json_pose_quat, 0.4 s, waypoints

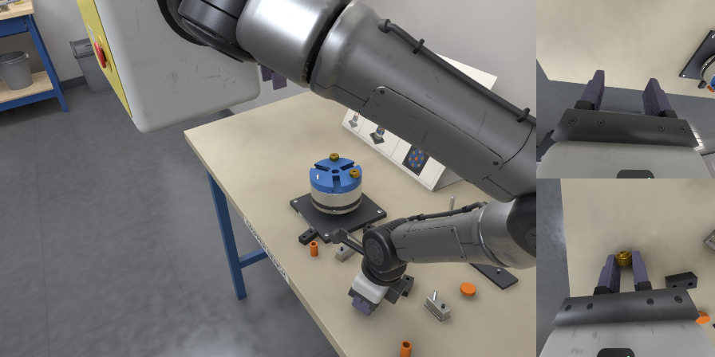R 205 -237 17, -10 23 -97, 92 40 0, 22. L 350 358 229, 0 0 -100, -6 -100 0, 60. Base. Camera -140 -662 698, 32 75 -58, 88 -46 -11
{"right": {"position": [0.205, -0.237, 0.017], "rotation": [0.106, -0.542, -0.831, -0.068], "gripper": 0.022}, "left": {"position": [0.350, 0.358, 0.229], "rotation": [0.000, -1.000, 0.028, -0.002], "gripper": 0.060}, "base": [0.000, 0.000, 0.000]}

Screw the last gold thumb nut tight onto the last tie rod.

{"right": {"position": [0.205, -0.236, 0.049], "rotation": [0.027, -0.548, -0.836, -0.014], "gripper": 0.000}}
